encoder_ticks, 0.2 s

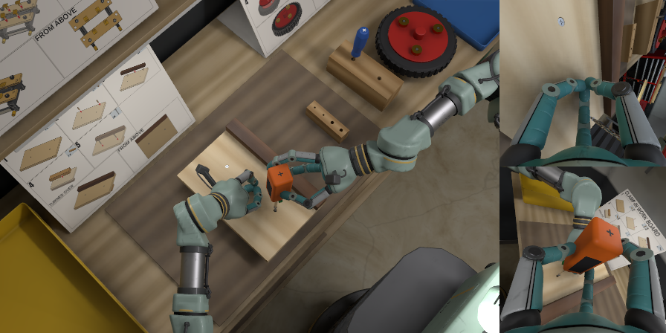R joints 105 42 -93 128 -141 42 -43, 499 15 252, 53 76 -38, 83 -56 2, 58, tips 0 -19 143, 34 31 148, -31 33 148. L joints 78 29 -73 79 -94 78 -48, 582 19 77, 1 -70 -71, 35 -66 66, 0, tips 0 12 145, 3 -1 143, -9 -2 146. Torso joints 265. Base. Camera 270 342 1345, 26 -26 -93, -71 -70 0
3245,2527,986,3510,446,2526,1560,58,0,-19,143,34,31,148,-31,33,148,2936,2378,1222,2947,981,2933,1498,0,0,12,145,3,-1,143,-9,-2,146,265,0,0,2048

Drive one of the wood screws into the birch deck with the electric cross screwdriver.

3241,2527,985,3508,445,2524,1559,43,0,9,124,23,9,145,-23,11,145,2930,2376,1221,2941,983,2933,1493,0,0,10,145,5,-6,144,-6,-1,145,265,0,0,2048
